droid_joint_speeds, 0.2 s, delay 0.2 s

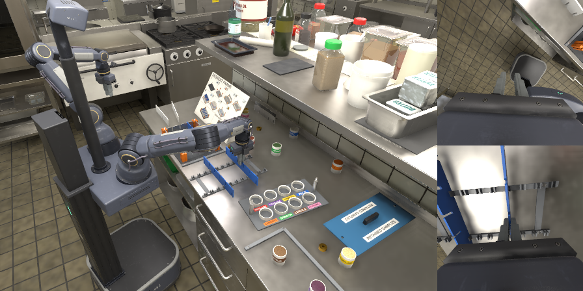R joints 53 53 54 82 -65 71 -62, 509 -405 62, 0 0 -100, 97 -25 0, 3. L joints -19 -18 -39 116 -31 74 6, 260 398 250, 0 0 -100, 30 -96 0, 18. Torso joints 579. Base. Camera -381 -1156 1009, 57 58 -59, 71 -70 0

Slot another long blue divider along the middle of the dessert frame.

[-0.17, -0.27, 0.09, 0.13, 0.21, 0.17, 0.19, 1.00, 0.00, 0.00, 0.00, 0.00, 0.00, 0.00, 0.00, 0.83, 0.000, 0.000, 0.000, 0.00]
